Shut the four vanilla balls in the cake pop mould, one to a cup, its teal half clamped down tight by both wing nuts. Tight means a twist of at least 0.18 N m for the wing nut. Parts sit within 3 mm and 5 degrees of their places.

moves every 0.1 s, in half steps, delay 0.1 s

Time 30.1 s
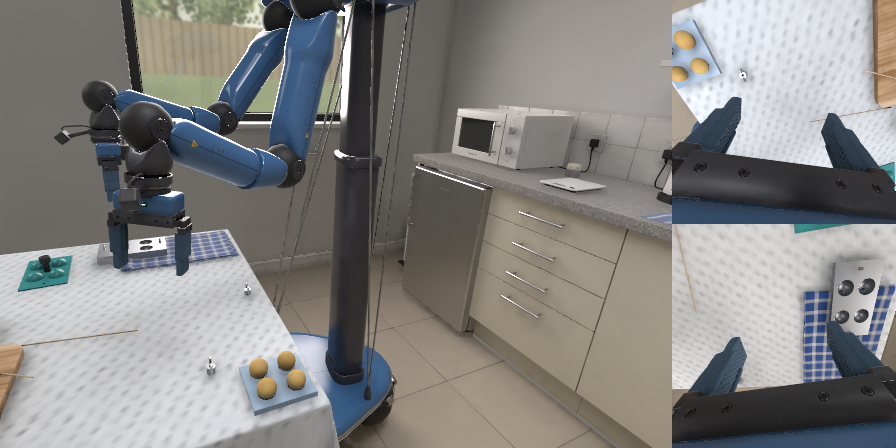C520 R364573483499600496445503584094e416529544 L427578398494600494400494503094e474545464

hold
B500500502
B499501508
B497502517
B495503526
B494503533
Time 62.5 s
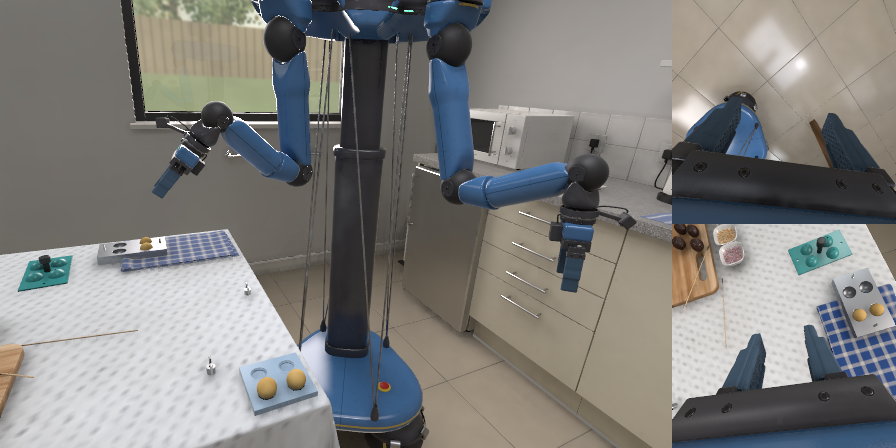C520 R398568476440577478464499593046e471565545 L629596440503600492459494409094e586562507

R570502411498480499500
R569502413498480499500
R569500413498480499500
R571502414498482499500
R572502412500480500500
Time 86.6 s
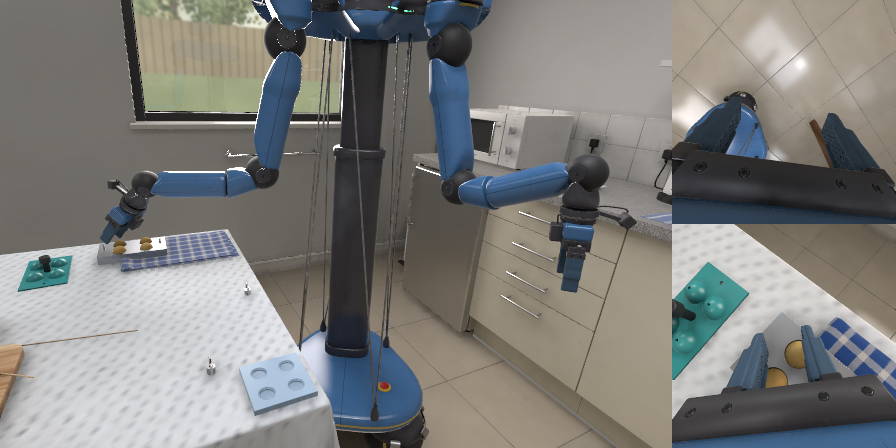C520 R332616518437577511518500598048e446564531 L629596440503600492459494409094e586562507

R439486425500478500500
R433488419500478500500
R436488418500478500500
R438486422500478500500
R443488429499480502500
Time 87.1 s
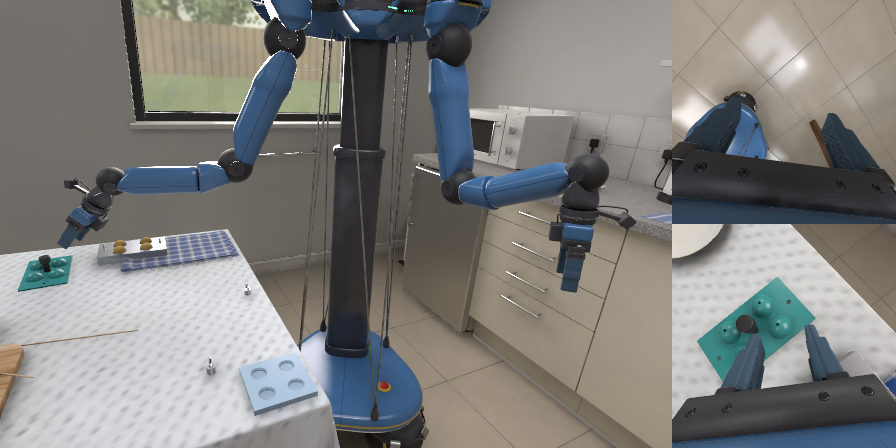C520 R314613496436577499497499600048e427557523 L629596440503600492459494409094e586562507

R457490446497484501500
R474494465498490499500
R488496484
R497498496
hold
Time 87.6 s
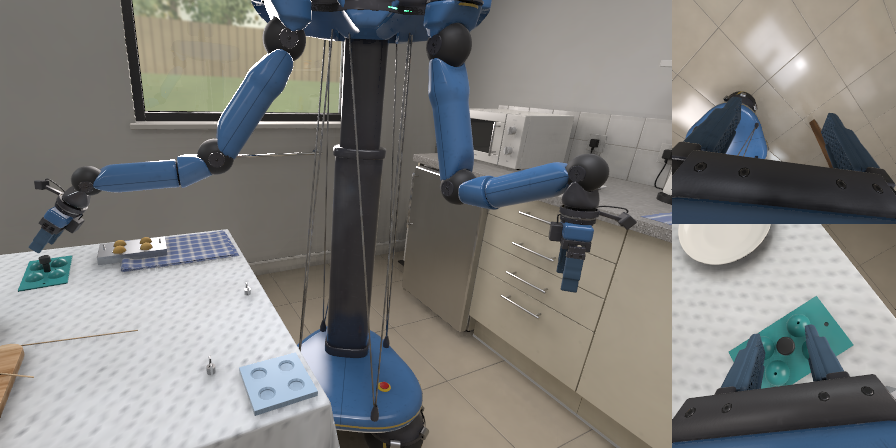C520 R308612487437577493489500599048e419552519 L629596440503600492459494409094e586562507

hold
hold
hold
R495514497
R491530495
R493542496
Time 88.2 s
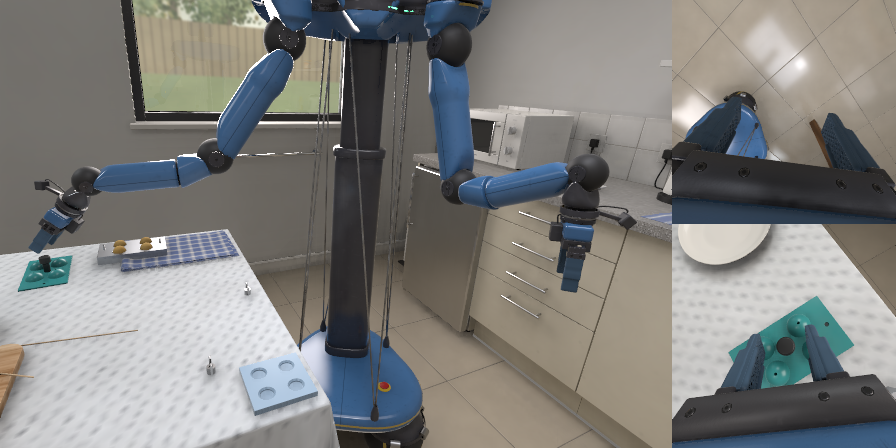C520 R307614487436577493489500599048e417551518 L629596440503600492459494409094e586562507

R497550498
R500540500
R500522500
hold
hold
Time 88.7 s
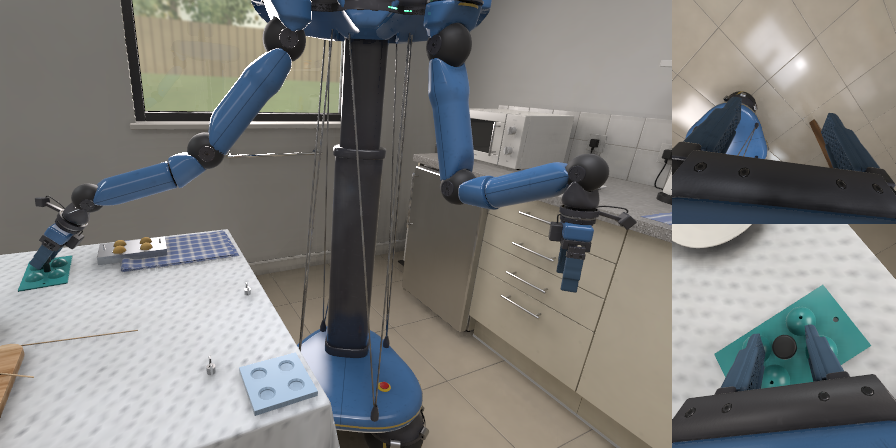C520 R306624486437577493489500599048e413548516 L629596440503600492459494409094e586562507

hold
R500500500500500500470
hold
hold
hold
hold
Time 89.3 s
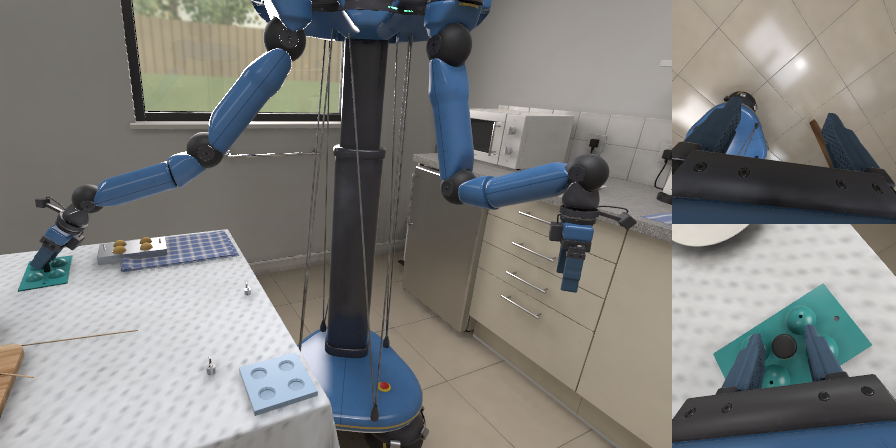C520 R306624486436577493489500599033e413548516 L629596440503600492459494409094e586562507

hold
hold
hold
R499490502500502500490
R501478503500506500500
R503466504500516500500
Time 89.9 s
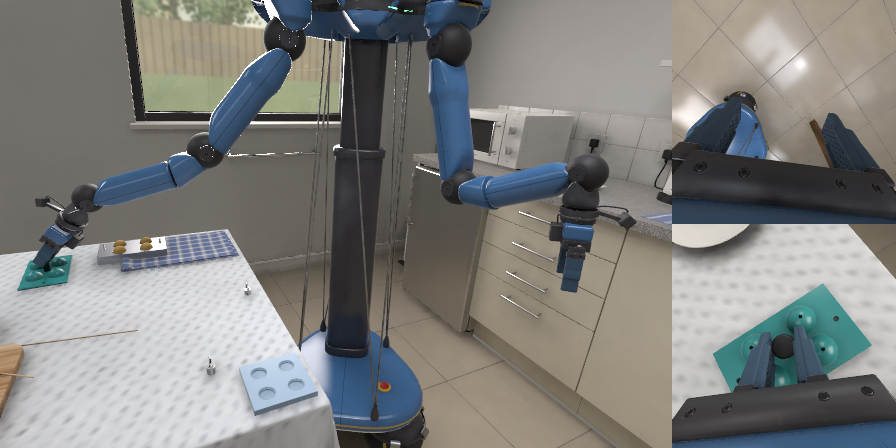C520 R306622487436577494491500600025e414549516 L629595440503600492459494409094e586562507

R509462509499526502500
R513462514501532503500
R518468517502536501500
R519472520500538500500
R519474520500538500500
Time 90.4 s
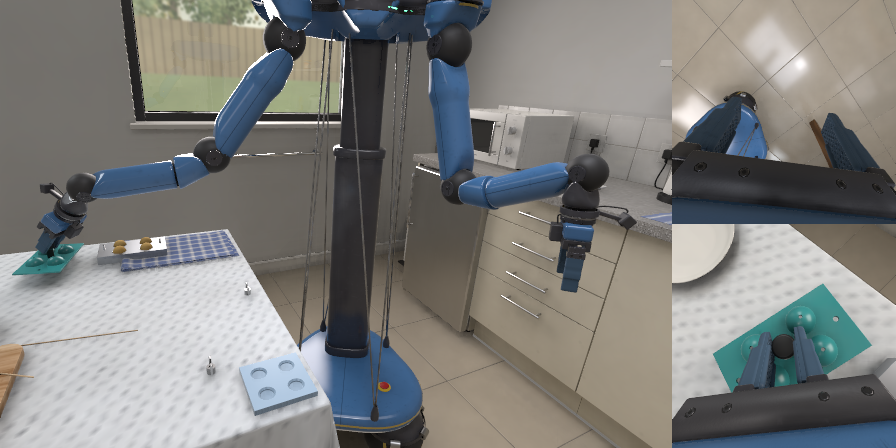C520 R310613491437577514522500598025e418551515 L629596440503600492459494409094e586562507

R521474521500538500500
R522474519500538500500
R523474520500538500500
R523476520502538501500
R527484522502538501500
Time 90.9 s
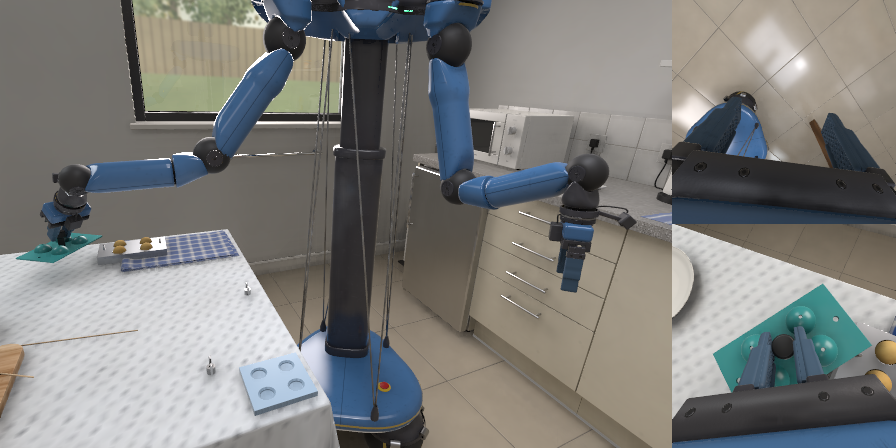C520 R316606496446576535555500583025e418550512 L629596440503600492459494409094e586562507

R530492524500538500500
R532496525500538500500
R532498525500538500500
R532498525501536498500
R533498523501536498500
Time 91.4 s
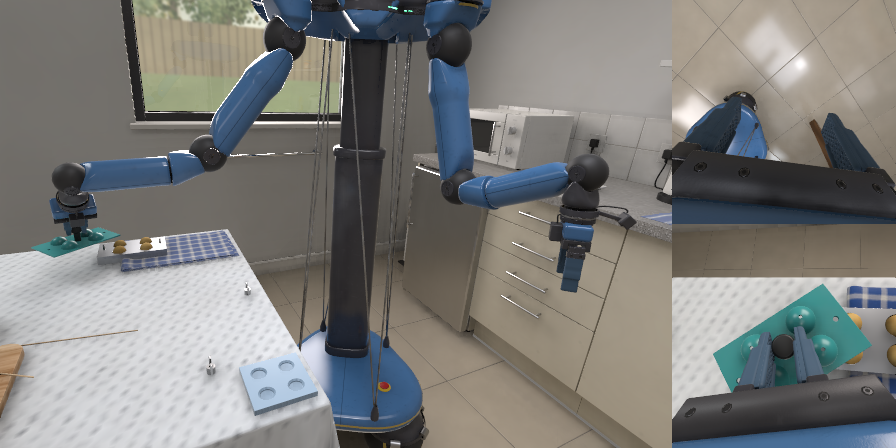C520 R325605503462577552581500558025e416548510 L629596440503600492459494409094e586562507

R534500521500538500500
R534500521500538500500
R533500523500538500500
R535504524500538500500
R534504521500536500500
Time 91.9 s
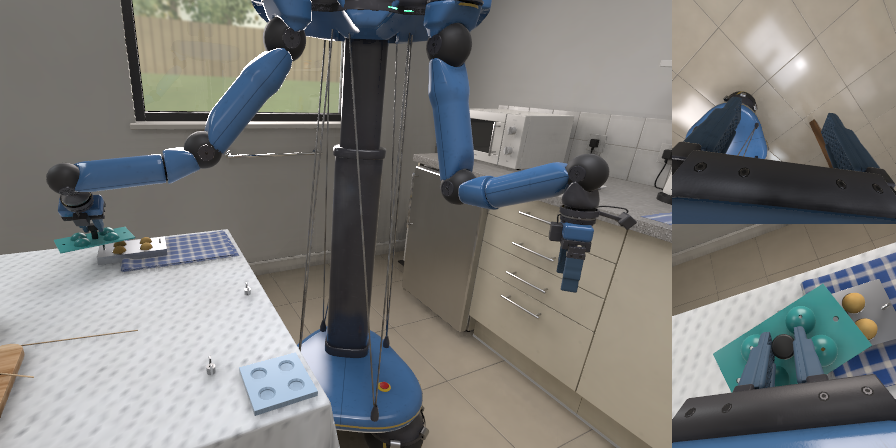C520 R334606509484577562597500526025e413546509 L629596440503600492459494409094e586562507

R529502518500532500500
R523500513500524500500
R516500509500516500500
hold
R502498501500502500500
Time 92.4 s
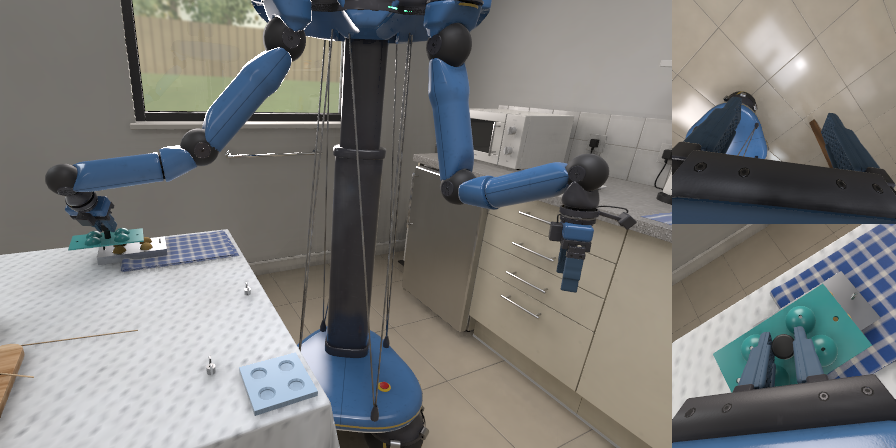C520 R339607512496577564600500506025e411545509 L629595440503600492459494409094e586562507

hold
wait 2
R511500513
R525504525
R539506540
R544506548
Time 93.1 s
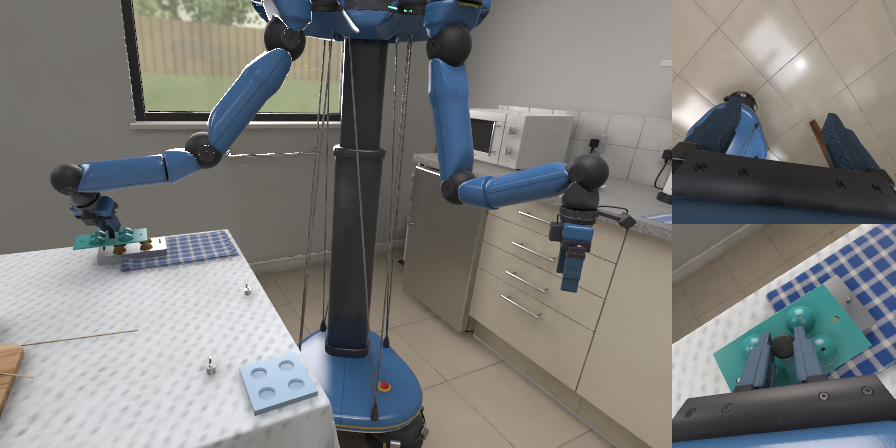C520 R343608516496577564600500506025e418550514 L629595440503600492459494409094e586562507

R537512541
R523516524
R510520510
R503524504
R500522500
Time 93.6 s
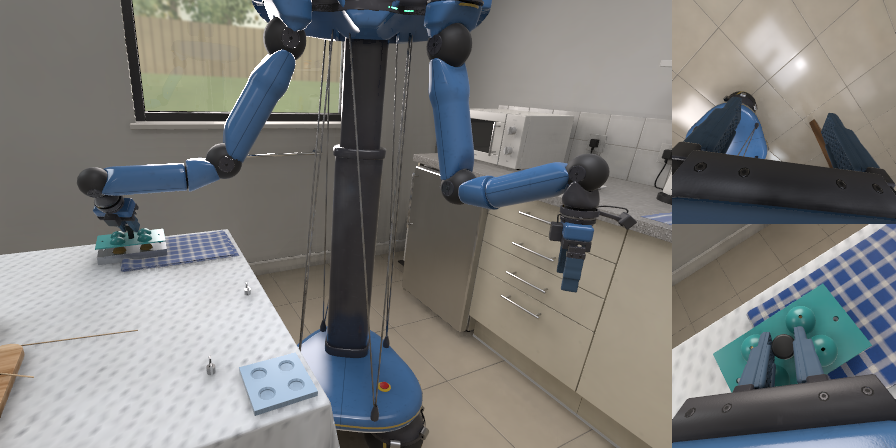C520 R350612524496577564600500506025e424555518 L629596440503600492459494409094e586562507

R501518498
R501514498
R500510500
R500504500
hold
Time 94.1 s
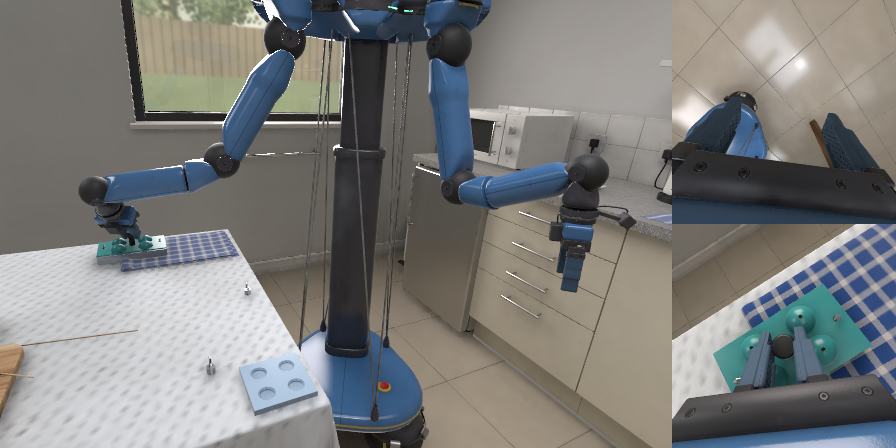C520 R350617524496577564600500506025e423554517 L629596440503600492459494409094e586562507

R500500500
hold
R500500500500500500523
hold
hold
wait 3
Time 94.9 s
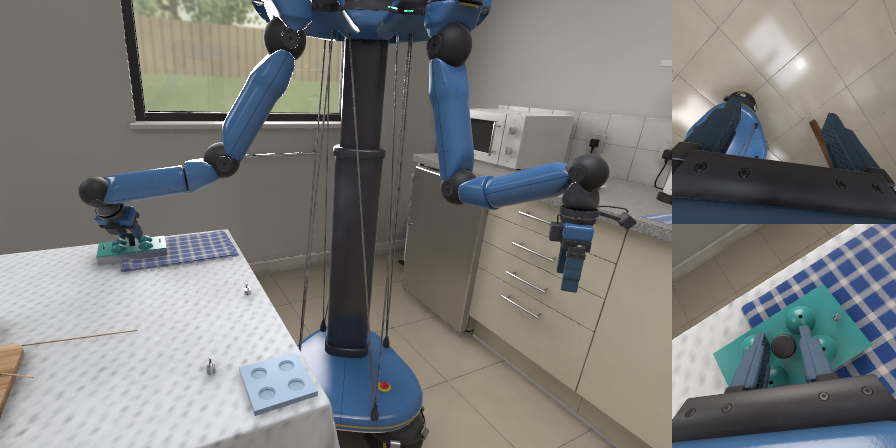C520 R350617524496577564600500506048e423554517 L629596440503600492459494409094e586562507

R502498501
R502486501
R502472497498500499484
R512462482496498503500
R526460466494494503500
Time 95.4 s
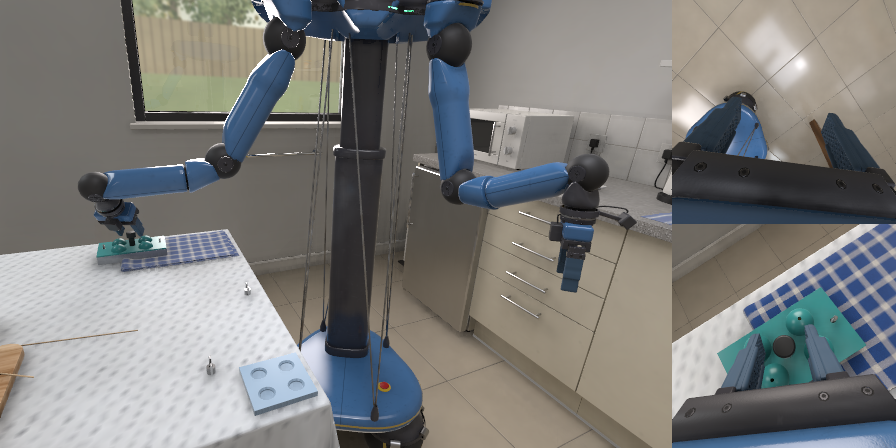C520 R351612522495578563600501506048e426556518 L629595440503600492459494409094e586562507

R542474445491492504500
R555492430491492504500
R563502420489492503500
R564504419487492502500
R565506417487490502500
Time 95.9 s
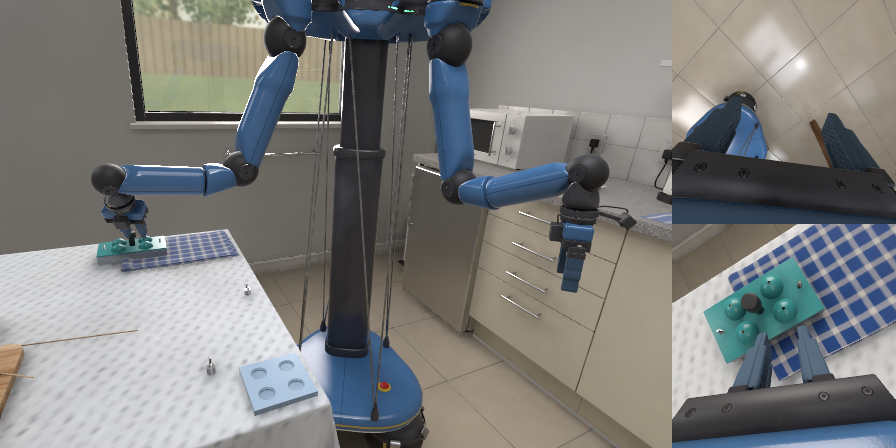C520 R366609503487583554599506514032e438561517 L629596440503600492459494409094e586562507

R565506417487490502500
R565506417487492502500
R565506417486492501500
R563506416487492499500
R566506415485492498500
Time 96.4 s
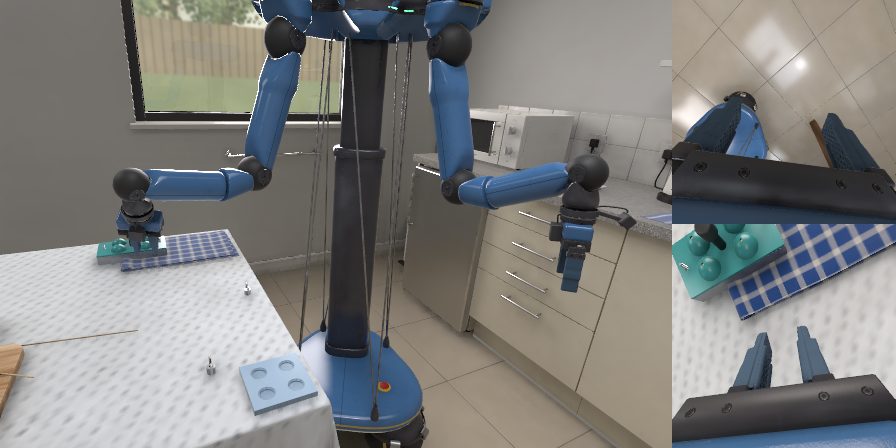C520 R383610480481589543597510522032e447562515 L629596440503600492459494409094e586562507

R566506415485492498500
R566506415485492498500
R566506415486494497500
R566504415486494497500
R566504415484492496500
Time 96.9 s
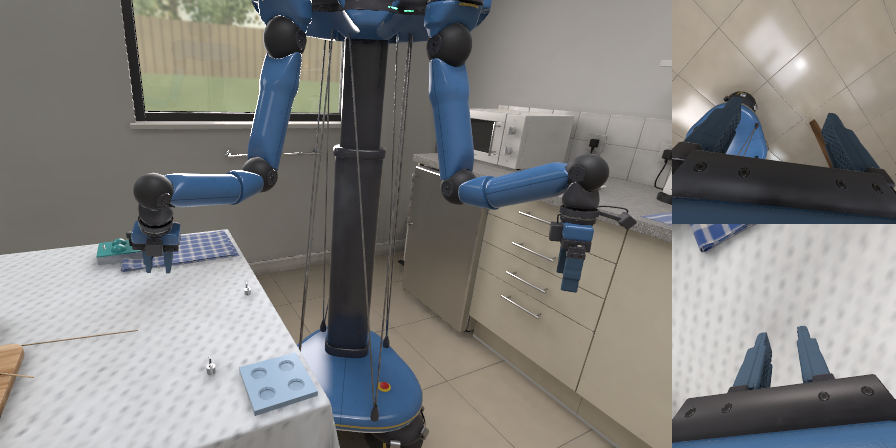C520 R402612457480594529595512528032e451562510 L629596440503600492459494409094e586562507

R566506415485492494500
R566506415486494492500
R568504414486494492500
R567504416486494492500
R567502416486494492500
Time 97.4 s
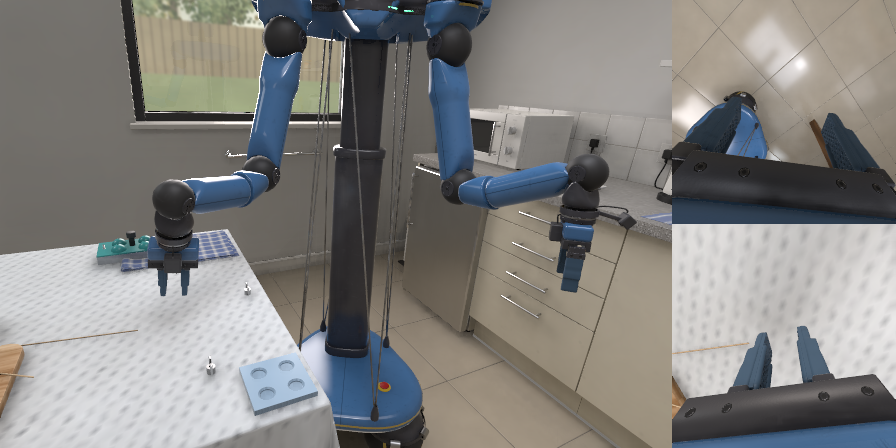C520 R420613434484598516594510533032e453559501 L629596440503600492459494409094e586562507

R568502414487494490500
R567504416488494489500
R567506416490494490500
R568510419491494488500
R563518423491496488500
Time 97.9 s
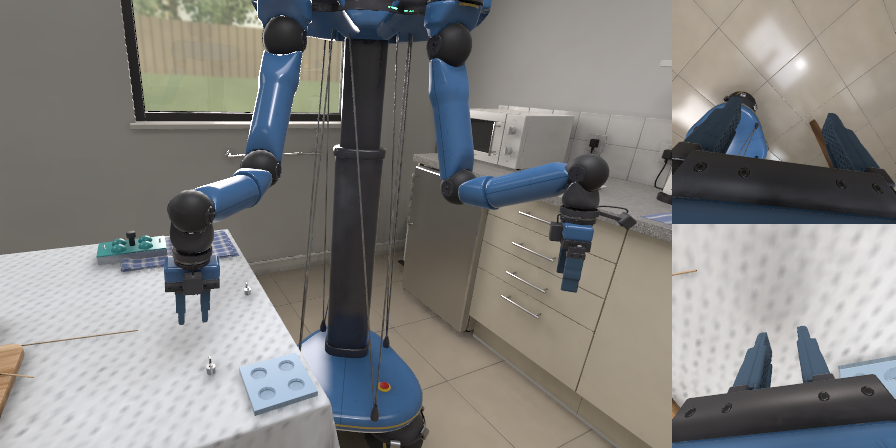C520 R439615411493600505593504537032e456552487 L629596440503600492459494409094e586562507

R556524433491496488500
R541524452491496491500
R526518469494498494500
R511510485
hold
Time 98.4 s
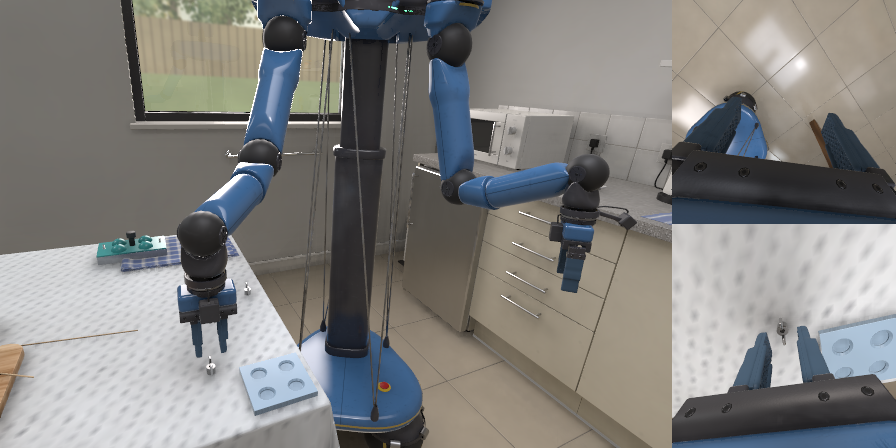C520 R449620399500600500592500539032e458545477 L629596440503600492459494409094e586562507

hold
hold
hold
R498512499500496500500
R498524499500494500500
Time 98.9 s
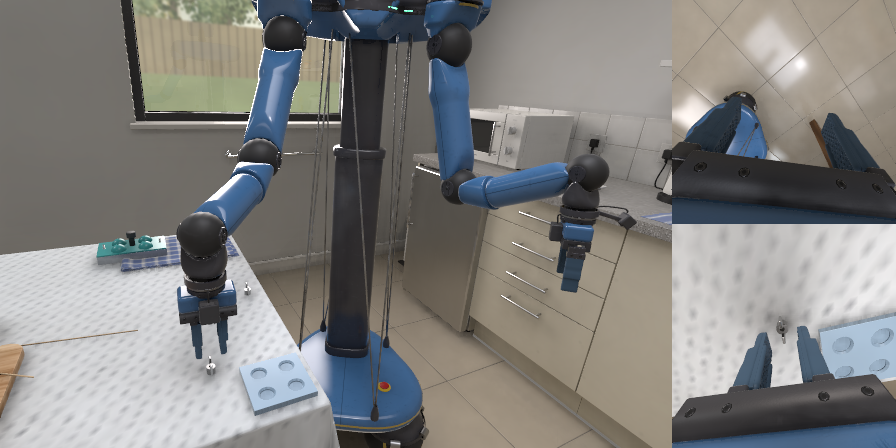C520 R449622399500600500591500540032e458544476 L629596440503600492459494409094e586562507

R497528498500494500500
R497526498500494500500
R498518499
R500510500
hold
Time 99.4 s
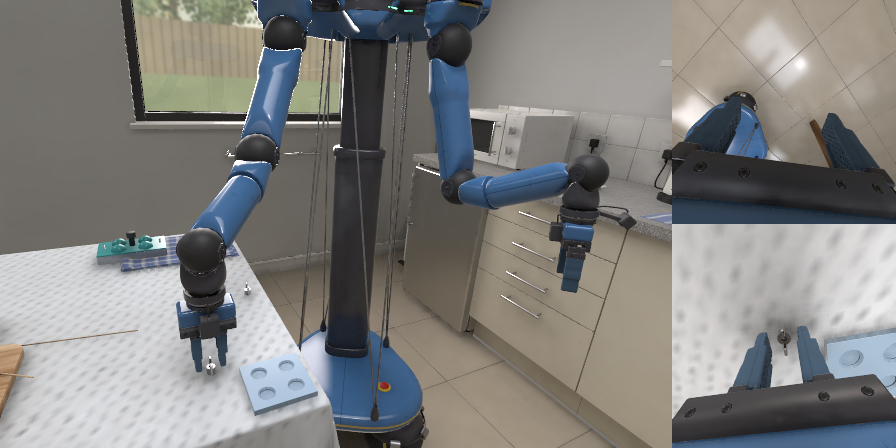C520 R449628399500600500590500544032e457541473 L629596440503600492459494409094e586562507

hold
R500500500500500500468
hold
hold
hold
hold
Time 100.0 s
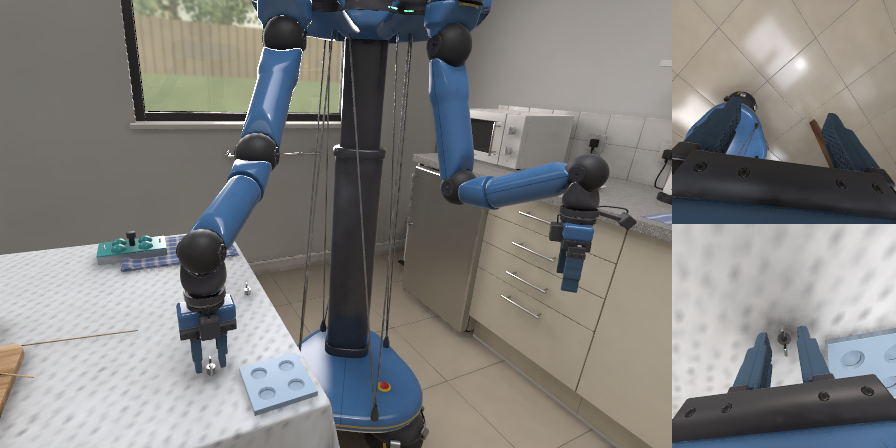C520 R449628399500600500590500544028e457541473 L629596440503600492459494409094e586562507

hold
hold
hold
hold
hold
R500482500
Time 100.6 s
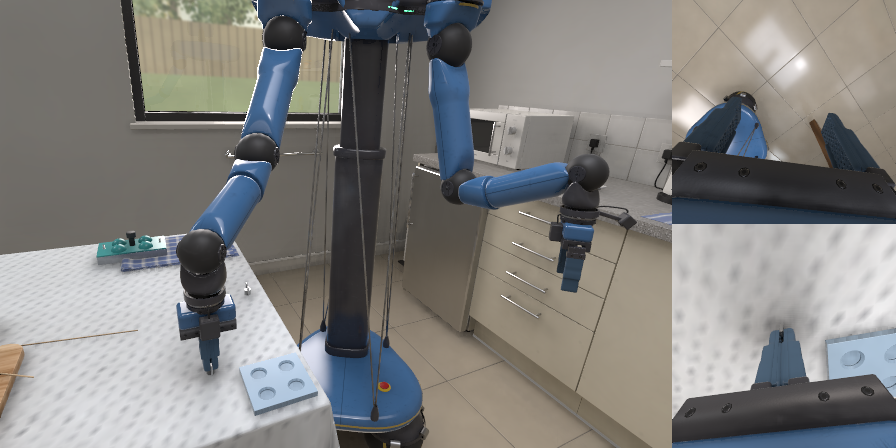C520 R449628399500600500590500544003e457541473 L629596440503600492459494409094e586562507

R500464500
R500444500
R501432503
R501440503
R500458500
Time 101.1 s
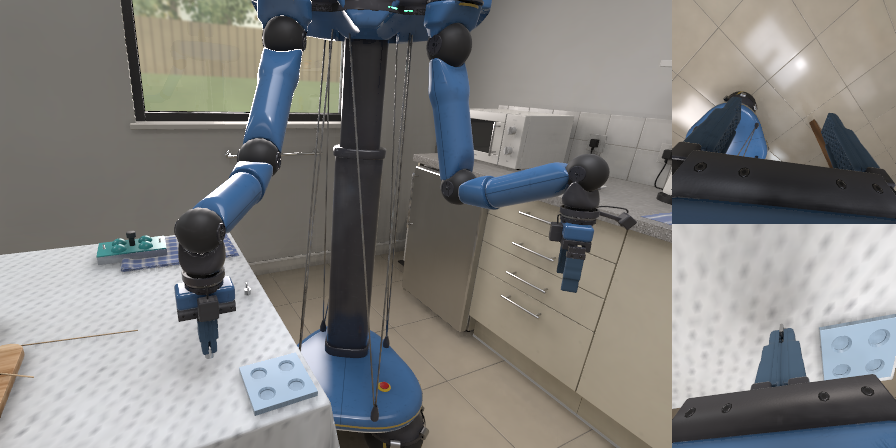C520 R449615399500600500590501544003e458546478 L629596440503600492459494409094e586562507

R500478500
hold
hold
R487498511500504500500
R472498526500508500500
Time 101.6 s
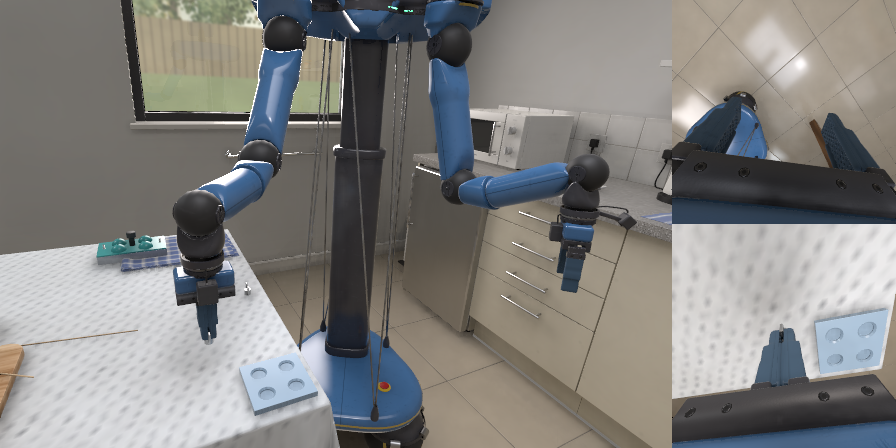C520 R449611399500600500590500544003e457546479 L629596440503600492459494409094e586562507

R454498545498514499500
R438498562500520500500
R428500572501524498500
R424498574500524500500
R423498576502524501500
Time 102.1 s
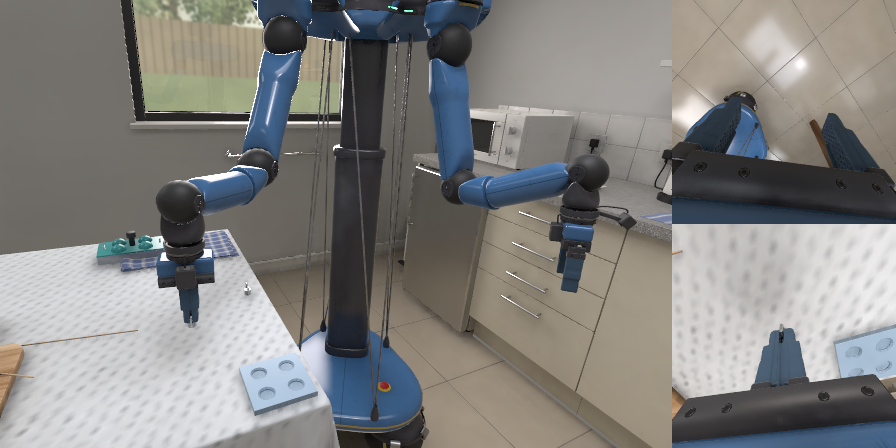C520 R433610414501600499596500527003e452555494 L629596440503600492459494409094e586562507

R423498576502524501500
R423500576502524501500
R423500576502524501500
R423498576500526500500
R421498575500526500500
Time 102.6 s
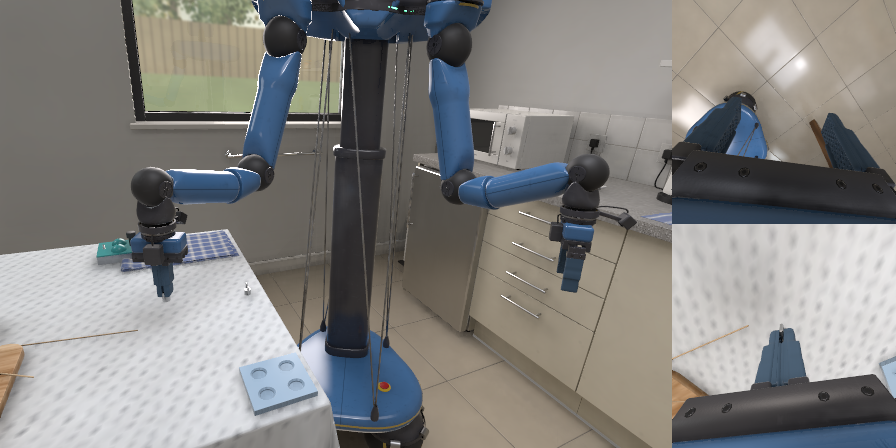C520 R411610435500600500600500504003e448560507 L629596440503600492459494409094e586562507

R421498575502524501500
R423498576502524501500
R423498576502524501500
R421496575502524501500
R423498576500524500500
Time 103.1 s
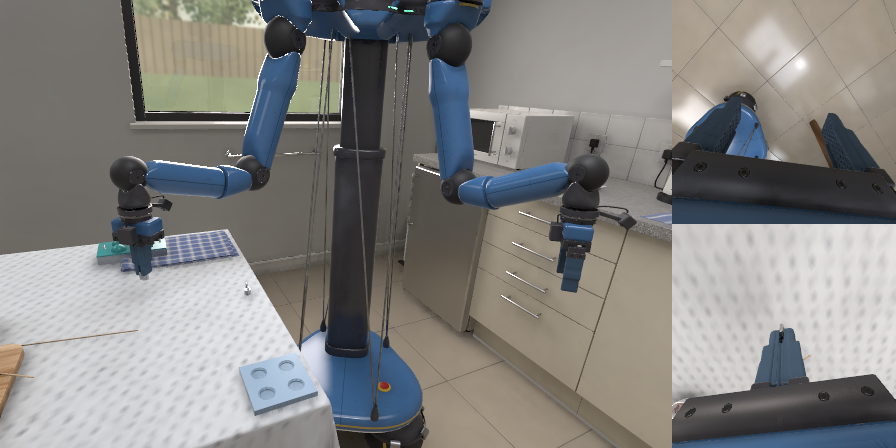C520 R389609456501600500598499480003e443561514 L629596440503600492459494409094e586562507

R424498574499524502500
R422498573501526503500
R421498575502526501500
R423498576502524501500
R423498576500524500500
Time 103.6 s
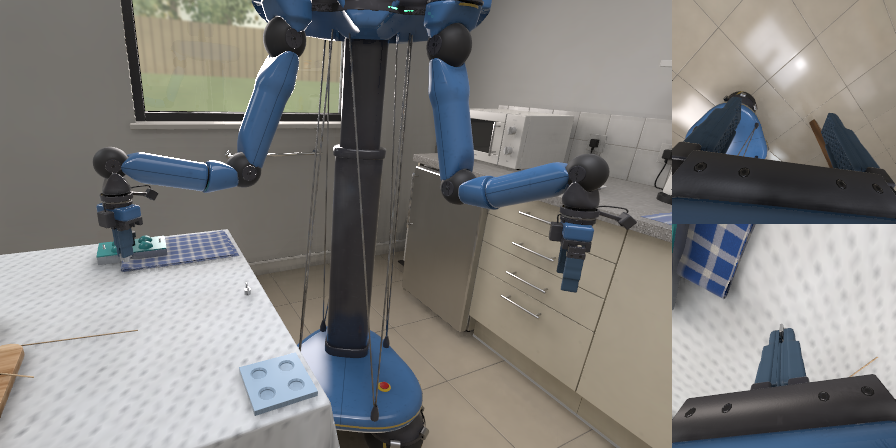C520 R368609477500600500590499457003e435560519 L629596440503600492459494409094e586562507

R421496575500524500500
R421496575502524501500
R423498576502526501500
R424498574502526501500
R426496571501522503500
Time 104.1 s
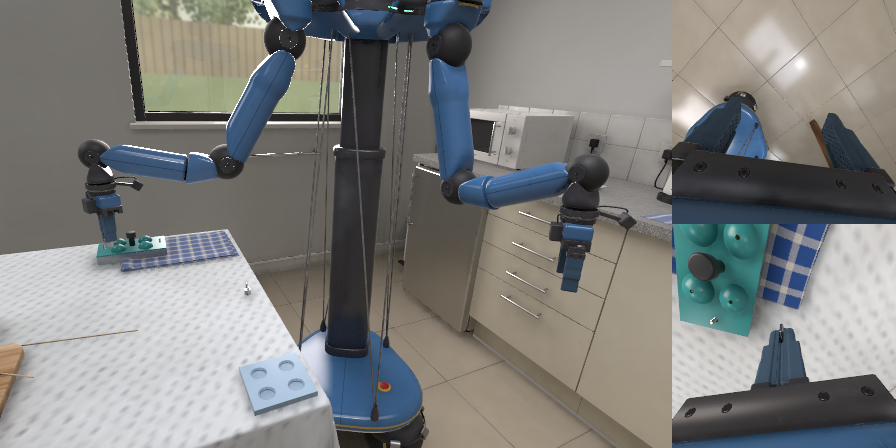C520 R346609498501600500578499437003e420554523 L629596440503600492459494409094e586562507

R432496568499520502500
R448498551500516500500
R468498533502512501500
R485498515
hold
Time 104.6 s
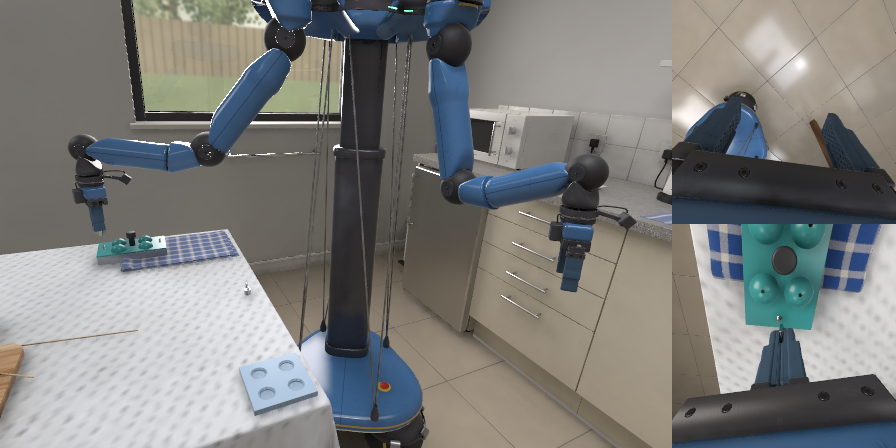C520 R332608512500600500567500426003e411548526 L629595440503600492459494409094e586562507

hold
hold
hold
R503510504
R504520505
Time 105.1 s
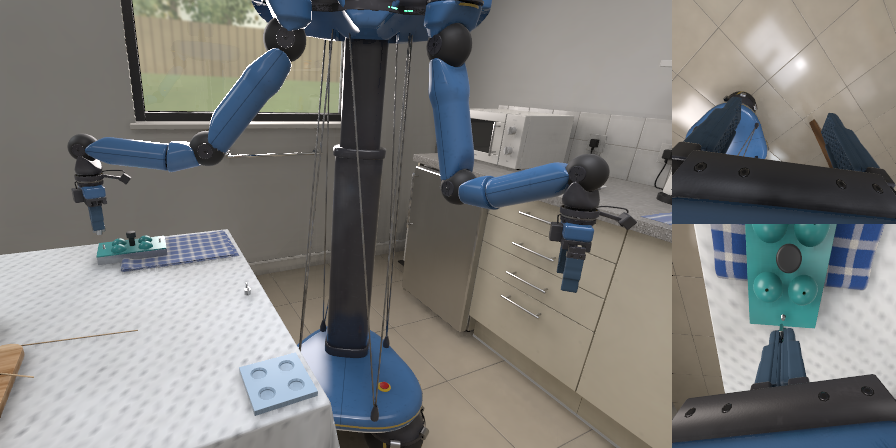C520 R332608512500600500567500426003e411548526 L629596440503600492459494409094e586562507

R505530503
R503534502
R501530503
R499522502
R500516500
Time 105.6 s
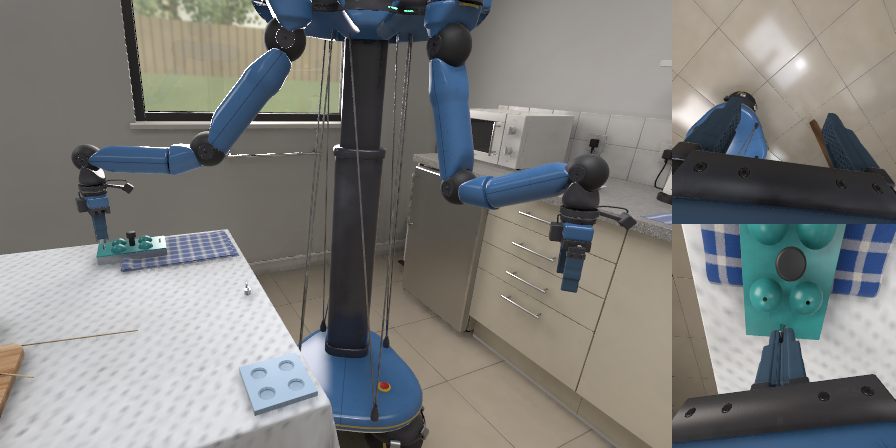C520 R333617513500600500567500426003e411548526 L629596440503600492459494409094e586562507

R500514500
R500510500
R500506500
R500504500
hold
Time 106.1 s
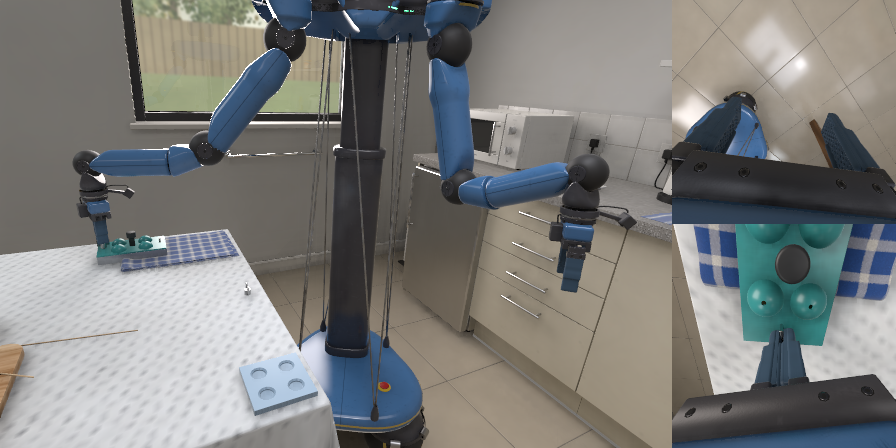C520 R333619513500600500567500426003e410548526 L630596440503600492459494409094e586562507

hold
R500506500500546500500
R500506500500592500500
R500506500499608502500
R500506500499610502500
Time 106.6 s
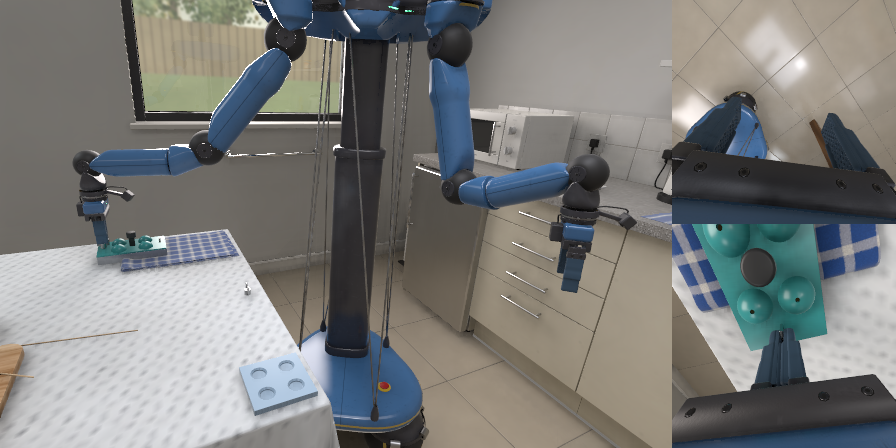C520 R333619513500600500519500402003e410548526 L630596440503600492459494409094e586562507

R500506500500610500500
R500506500500604500537
R500506500499564502500
R500506500500522500500
hold
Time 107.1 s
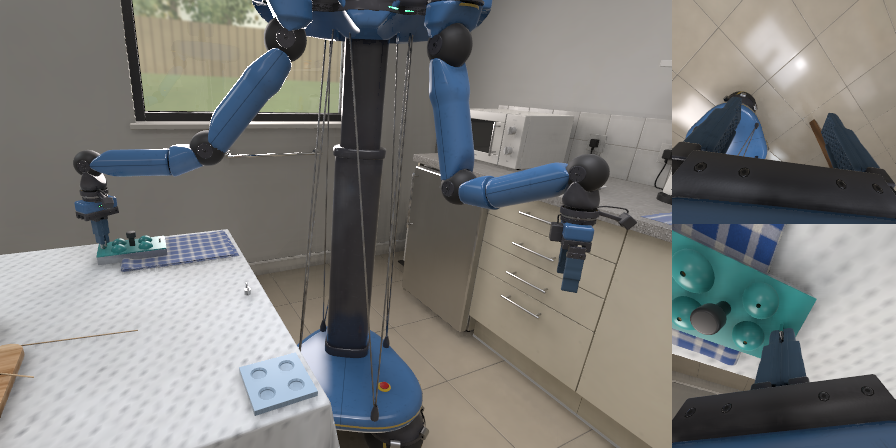C520 R333619513500600500451500413012e410548526 L630596440503600492459494409094e586562507

hold
hold
hold
hold
R502496497
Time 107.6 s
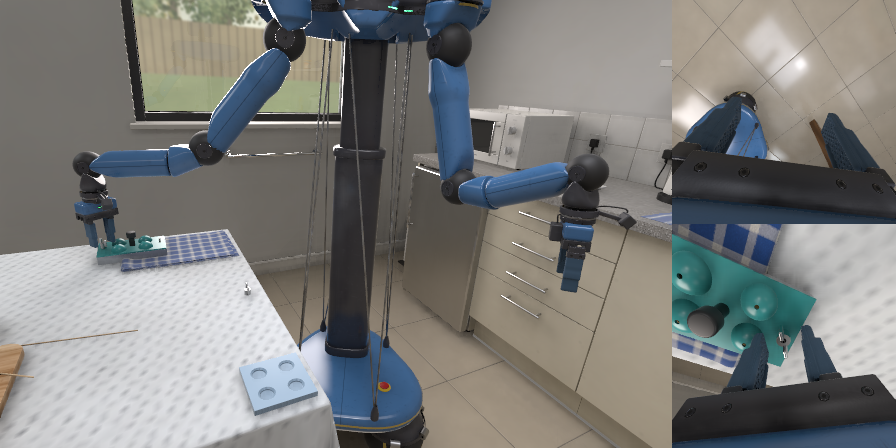C520 R333620513500600500451500413040e410548526 L629596440503600492459494409094e586562507

R514492483500496500500
R527488467500492500500
R517490461500490500500
R500496463500490500500
R488500468500490500500
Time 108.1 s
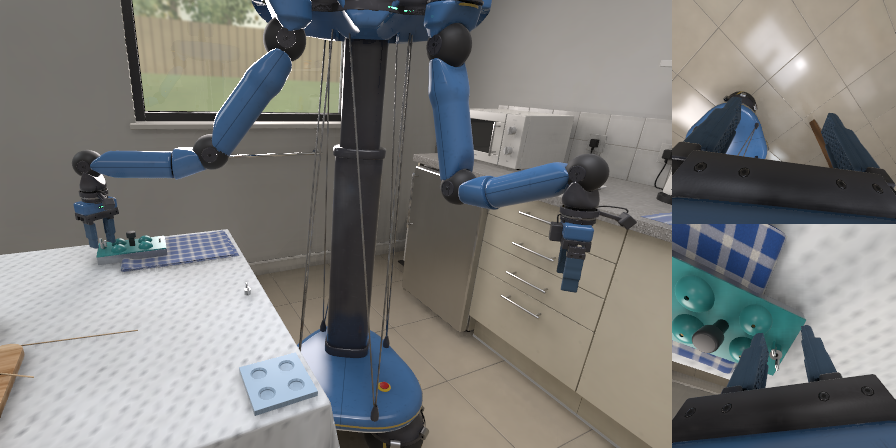C520 R336618505500600501457501410040e413550523 L629596440503600492459494409094e586562507

R482500471497490501500
R469498490497490501500
R462500511500490500500
R456500517500490500500
R456498517500488500500
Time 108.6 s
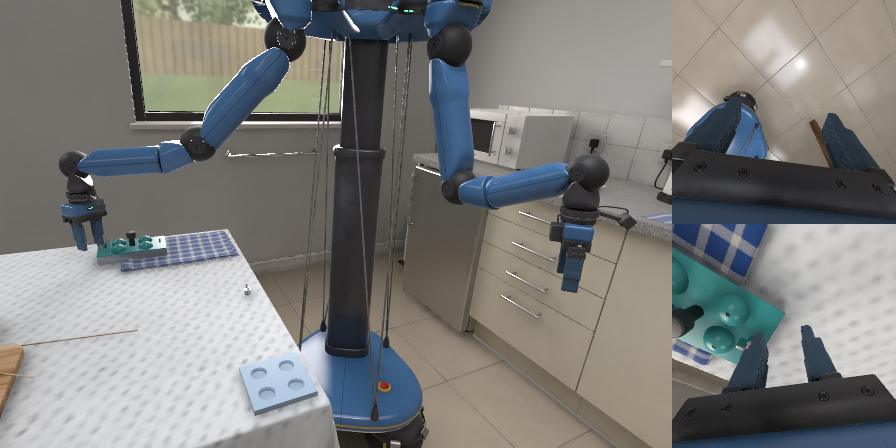C520 R328618504500600500466500406040e404542522 L630596440503600492460494409094e586562507

R476498523502488501500
R499500531501490503500
R513500535499490502500
R519500531500490500500
R531502515500490500500
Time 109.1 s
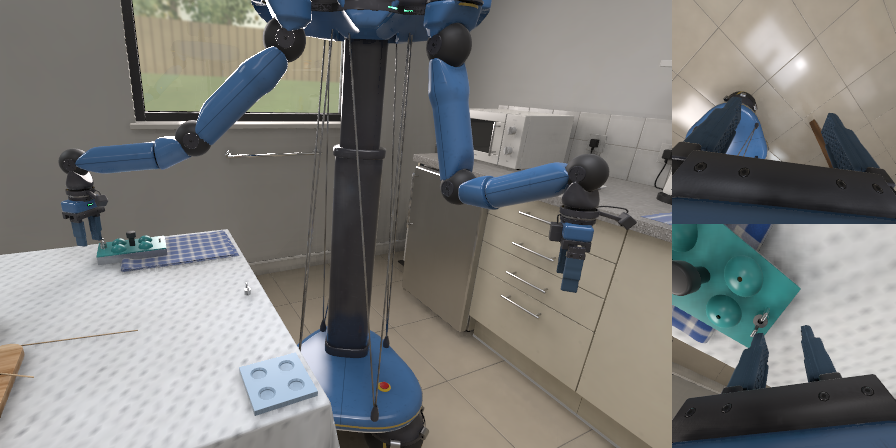C520 R327618511500600500476500403040e404543525 L629596439503600492460494409094e586562507

R542502498500492500500
R533502502501494498500
R518502512
R506498510
hold
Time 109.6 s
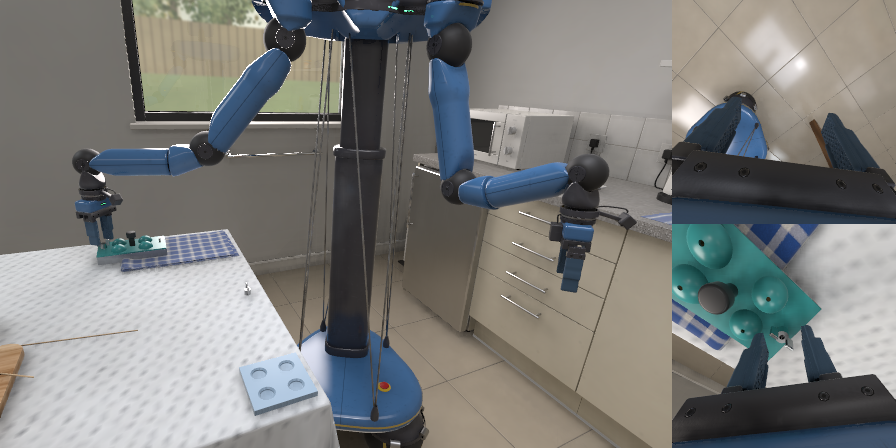C520 R333618513500600500480500402040e411549526 L629596440503600492459494409094e586562507

R499500502
hold
hold
hold
R520500488500496500500
R536500477500492500500
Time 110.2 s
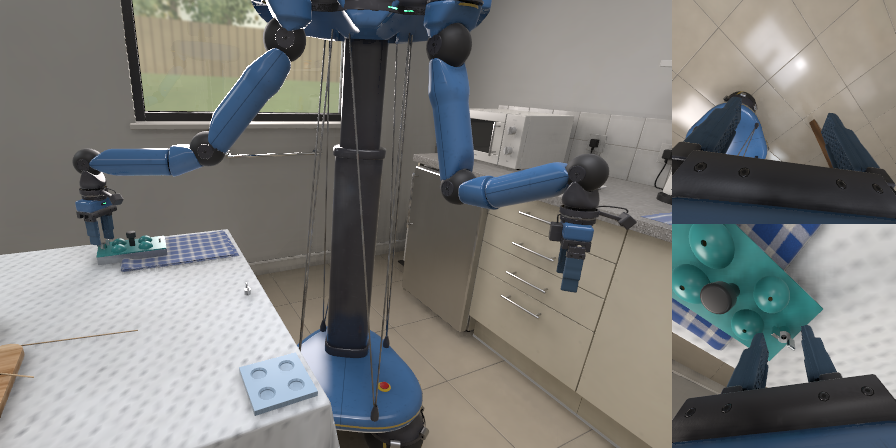C520 R333618513500600500481500402040e413550526 L629596440503600492459494409094e586562507

R529500468500490500500
R511498465500490500500
R500500463500490500500
R492500466500490500500
R476500482498490499500
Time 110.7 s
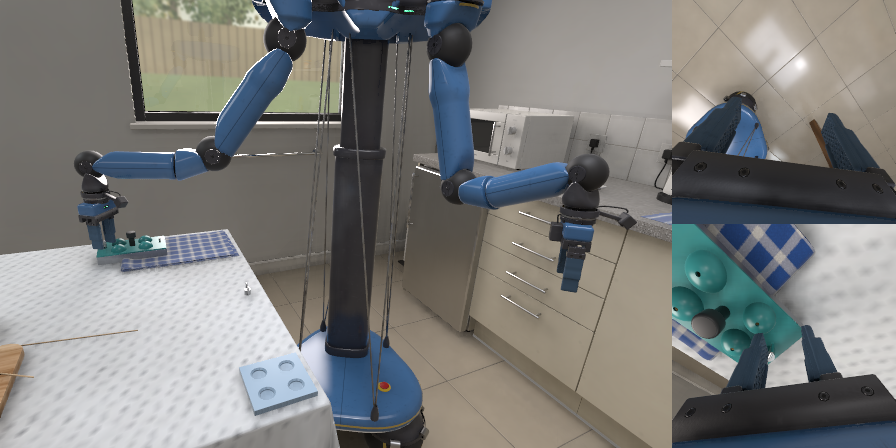C520 R338618504500600500490500401040e415550523 L629595440503600492459494409094e586562507

R460500498500490500500
R452500503500490500500
R452498503499488502500
R471498516499488502500
R489500528500490500500
